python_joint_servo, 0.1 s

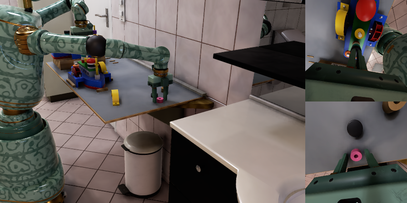R joints 109 43 -114 47 -100 91 -125, 649 -455 788, 0 0 -100, 99 16 0, 50. L joints 128 17 -92 116 -102 103 -16, 395 18 947, 1 0 -100, -99 -15 -1, 6. Torso joints 180. Base. Camera 100 -1590 1331, 38 83 -40, 91 -40 2
right.servo_j([1.907, 0.745, -1.984, 0.814, -1.751, 1.584, -2.177])
right.gripper.move(0.050)
left.servo_j([2.235, 0.304, -1.601, 2.031, -1.776, 1.795, -0.278])
left.gripper.move(0.006)
torso.move(0.180)
base.move(0.000, 0.000, 0.000)

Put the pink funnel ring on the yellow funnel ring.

right.servo_j([1.912, 0.747, -1.985, 0.818, -1.752, 1.586, -2.176])
left.servo_j([2.233, 0.305, -1.602, 2.033, -1.773, 1.795, -0.278])
left.gripper.move(0.008)
